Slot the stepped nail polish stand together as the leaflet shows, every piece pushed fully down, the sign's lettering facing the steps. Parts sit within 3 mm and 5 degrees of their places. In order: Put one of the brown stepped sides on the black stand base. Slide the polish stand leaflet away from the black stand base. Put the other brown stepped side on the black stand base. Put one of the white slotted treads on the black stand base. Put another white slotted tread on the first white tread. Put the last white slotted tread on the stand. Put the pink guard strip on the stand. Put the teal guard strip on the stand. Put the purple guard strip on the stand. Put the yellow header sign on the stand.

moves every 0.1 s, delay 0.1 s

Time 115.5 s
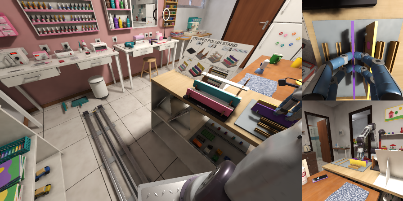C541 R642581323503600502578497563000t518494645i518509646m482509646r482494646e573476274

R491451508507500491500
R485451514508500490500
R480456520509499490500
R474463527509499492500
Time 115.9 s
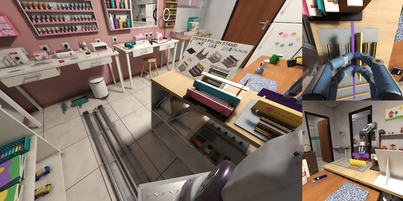C541 R638561328516598512576480562000t518494645i518509646m482509646r482494646e559472265

R470471532508499495500
R466481537506499499500
R465488539504499502500
R464495540502499504500
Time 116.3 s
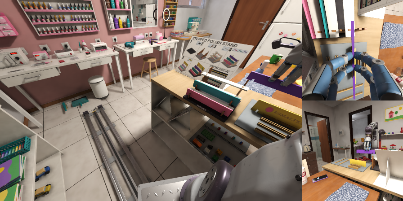C541 R625551342521595522574470560000t518494645i518509646m482509646r482494646e550471259

R464500540500499505500
R464504542497499507500
R464505542493499508500
R465507541490499508500
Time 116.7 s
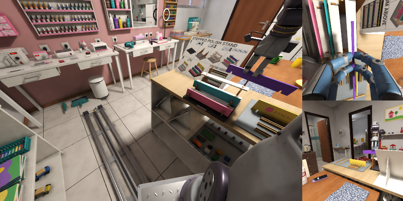C541 R609551359513597520575477562000t518494645i518509646m482509646r482494646e552471265

R466508540489499508500
R469511536490499506500
R474512530492500504500
R483513520495500503500
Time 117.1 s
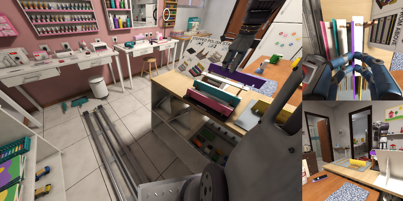C541 R595554374505600505576493565000t518494645i518509646m482509646r482494646e557475283

R490513512497500502500
R496511504
R499509501
R500505500
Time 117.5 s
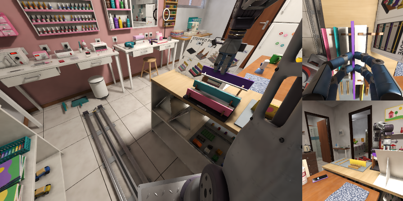C541 R592559378502600501576498565000t518494645i518509646m482509646r482494646e558478290

hold
R500500500
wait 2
R500502499
R499504499
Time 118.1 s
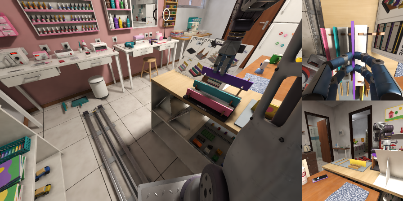C541 R591560378502600501576498565000t518494645i518509646m482509646r482494646e559478291

R499505499
R500505499
R500506500
R500507500
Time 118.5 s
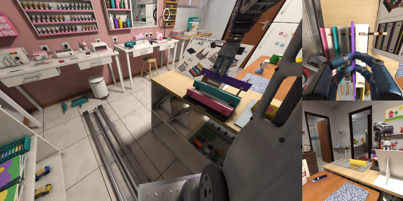C541 R591562378502600501576497565000t518494645i518509646m482509646r482494646e558478291

R500508500
R500508500
R500508500
R500507500
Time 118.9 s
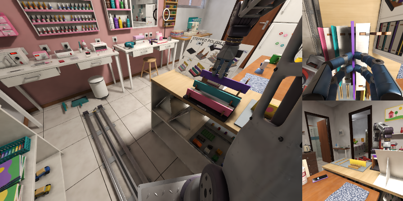C541 R591565378502600501576498565000t518494645i518509646m482509646r482494646e559478291

R500507500t500528481m500456465r500542467
R500507500
hold
hold
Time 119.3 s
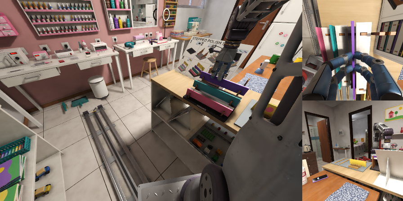C541 R591568378502600501576497565000t518494645i518509646m482509646r482494646e559478292

hold
Rt500515492i500475487m500475486r500524487
R500499500t500499500i500499500m500499500r500501500
Ri500501500m500501500r500499500
hold
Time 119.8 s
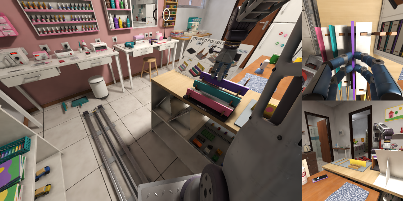C541 R591568378502600501576497565001t518493646i518510646m482510646r482493647e559478292

Rt500500499i500500499
Ri500500499m500500499r500500499
Rt500496499i500504499m500504499r500496499
Rt500494501i500504500m500504500r500493500
R500494500t500495501m500504500r500493500
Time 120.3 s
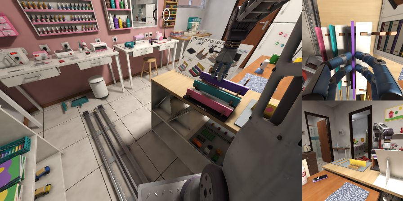C541 R591568378502600501576497565006t518491645i518513646m482513646r482491646e559478292

R500487500t500493502i500505501m500506501r500492501
R506480495503500500500t500492501i500508501m500508501r500492501
R514476488508500499500t500489500i500511500m500510500r500490500
R525476478512500497500t500489500i500512500m500511500r500489500
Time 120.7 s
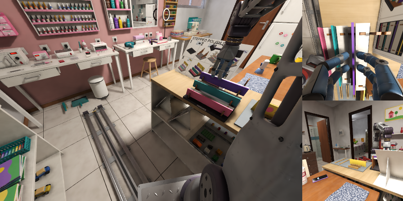C541 R592564377502600502576497565020t518482647i518518646m482519646r482482647e559478290

R534484471513501495500t500492500i500508500r500491500
R540491467512501493500t500495500
R541496466511501490500
R541499466507501491500
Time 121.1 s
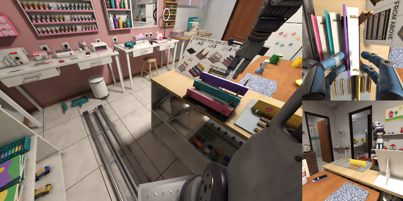C541 R605557367509598520576481562041t518471647i518529647m482529646r482472647e556473274

R541501467502501493500
R542503468499501495500
R541504468497501498500
R542506468497501503500
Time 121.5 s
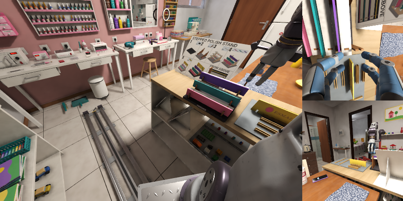C541 R623557354519595525574469560043t518470647i518529647m482530646r482471647e555471266

R541509469497500510500
R538512472499499514500
R534515476500499517500
R529518479501499517500
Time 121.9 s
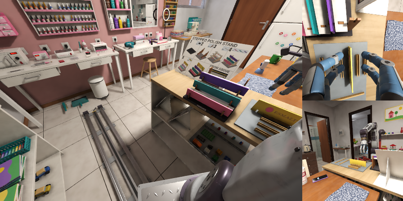C541 R639560341507597523577480561043t518470647i518529647m482530646r482471647e564473269

R524523482502498517500
R517524487503498514500
R510523493502499510500
R504518497501500506500
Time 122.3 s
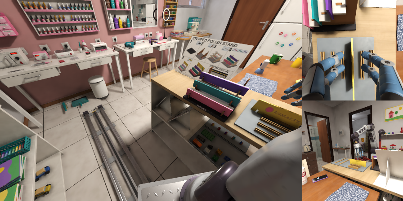C541 R649569333484595525578496563043t518470647i518529647m482530646r482471647e581479274

R501513499501500503500
R500507500
R500503500
hold
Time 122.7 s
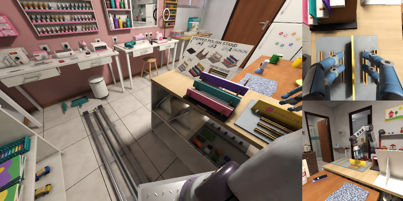C541 R650574333478594527578500563043t518470647i518529647m482530646r482471647e586481275

hold
R500501500r500501500
R500508500t500504500i500496500m500496500r500504500
R500516500t500505500i500495500m500495500r500506500
R500523500501500499500t500505500i500495500
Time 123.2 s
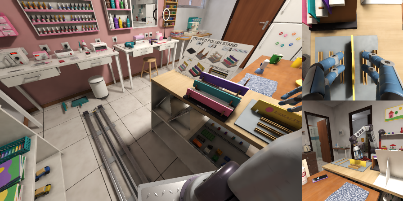C541 R650576333479594527578500563042t518471647i518529647m482529646r482472647e586481275

R500524499t500505500i500495500m500495500r500506500
R500522499t500505500i500495500m500495500r500506500
R500517500t500505500i500495500m500495500r500506500
R500510500t500505500i500495500m500495500r500506500
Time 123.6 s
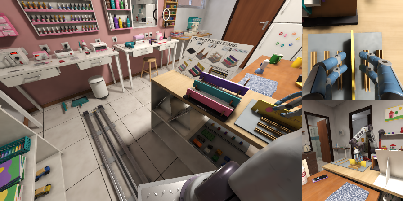C541 R650585332479594528578499563029t518478647i518523647m482523646r482479647e589482276

Rt500505500i500495500m500495500r500506500
Rt500505500i500495500m500495500r500506500
Rt500505500i500495500m500495500r500506500
Rt500505500i500495500m500495500r500506500
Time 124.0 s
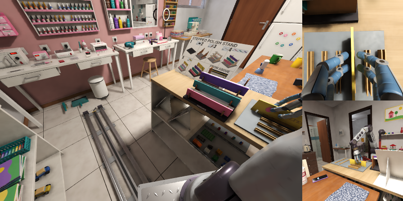C541 R650588332479594528578498563017t518484647i518517647m482517646r482485647e590483277

Rt500505500i500495500m500495500r500506500
Rt500505500i500495500m500495500r500506500
Rt500505500i500495500m500495500r500506500
Rt500505500i500499500m500495500r500501499
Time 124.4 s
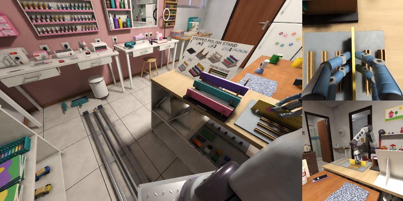C541 R650588332480594528578498563005t518490647i518512647m482512647r482491647e590483277

Rt500505497i500491496m500492496r500511495
R500499500t500517490i500473485m500474485r500528483
R500492500t500527481i500459470m500460471r500542469
R500482500500500499500t500530479i500456466m500457467r500545463
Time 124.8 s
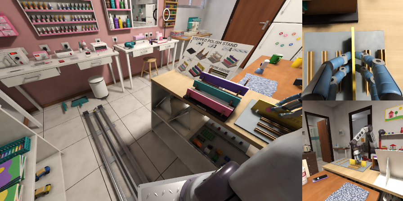C541 R650588332479594528578499563001t518493646i518510646m482510646r482493647e590483277

R499470501499500496500i500457467r500544464
R498461503498501492500
R495454506498501487500r500543465
R492452509498501484500t500528481
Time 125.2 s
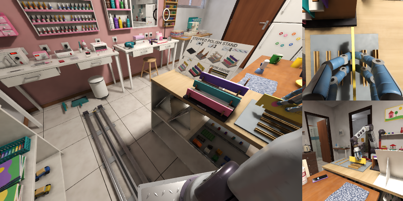C541 R650577333485595526578495563000t518494645i518509646m482509646r482494646e583480275

R487452513497502482500
R483454517497502482500
R479458523499502483500
R476462529500501486500
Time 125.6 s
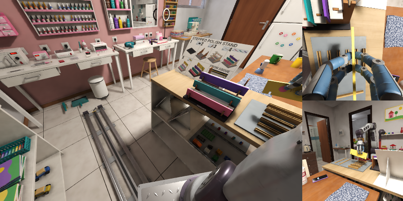C541 R646557338509597523576478561000t518494645i518509646m482509646r482494646e566473269

R472468533501500492500
R471473536502500497500
R469479538502499501500
R467484539502499503500
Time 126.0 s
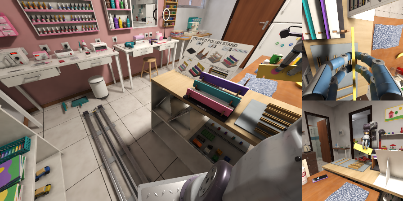C541 R635543351522595524573468560000t518494645i518509646m482509646r482494646e557472267

R467488540503498507500
R467491541503498511500
R468494541502497515500
R468498541502497517500
